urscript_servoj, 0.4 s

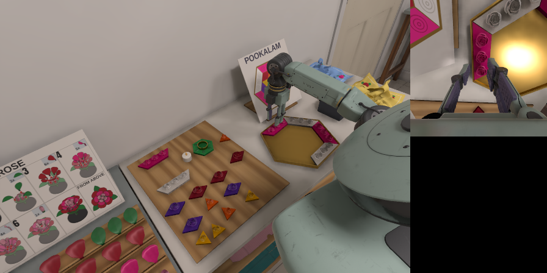R joints 71 108 -79 88 -72 101 94, 712 -219 71, 0 0 -100, -96 -28 0, 36. Torso joints 461. Base. Camera 66 314 761, 69 -23 -68, -41 -90 -12
servoj([1.2341, 1.8870, -1.3833, 1.5303, -1.2584, 1.7610, 1.6441])
rq_move(179)
set_torso([0.461])
set_base([0.000, 0.000, 0.0000])

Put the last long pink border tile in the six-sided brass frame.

servoj([1.0974, 1.9330, -1.3856, 1.5699, -1.2052, 1.7460, 1.8368])
rq_move(167)
